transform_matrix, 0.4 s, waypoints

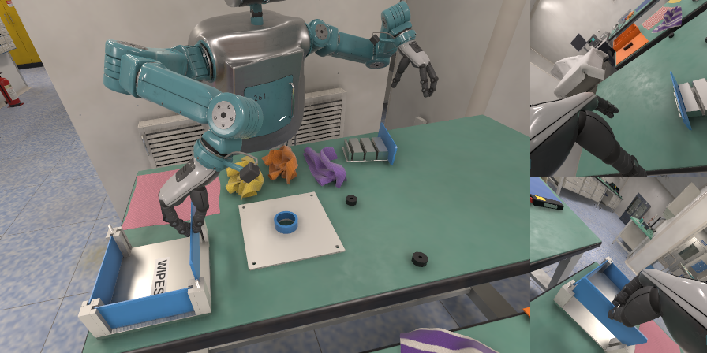R 565 -457 130, -2 -3 -100, -33 -94 3, 0, tips 15 41 124, 20 54 125, 3 54 125. L 452 342 159, 0 0 -100, -100 0 0, 96, tips 15 12 123, 21 -106 124, 4 -106 125. Base. Camera 975 -535 503, -70 42 -57, 56 83 -8
right matrix: 0.942 -0.335 -0.016 0.565 -0.335 -0.942 -0.029 -0.457 -0.005 0.033 -0.999 0.130; gripper: 0.000; thumb: 0.015 0.041 0.124; index: 0.020 0.054 0.125; middle: 0.003 0.054 0.125
left matrix: 0.000 -1.000 0.000 0.452 -1.000 0.000 0.000 0.342 0.000 0.000 -1.000 0.159; gripper: 0.096; thumb: 0.015 0.012 0.123; index: 0.021 -0.106 0.124; middle: 0.004 -0.106 0.125
base: 0.000 0.000 0.000

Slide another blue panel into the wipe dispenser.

right matrix: 0.942 -0.335 -0.016 0.565 -0.335 -0.942 -0.029 -0.457 -0.005 0.033 -0.999 0.119; thumb: 0.018 0.073 0.108; index: 0.019 0.033 0.115; middle: 0.005 0.043 0.119
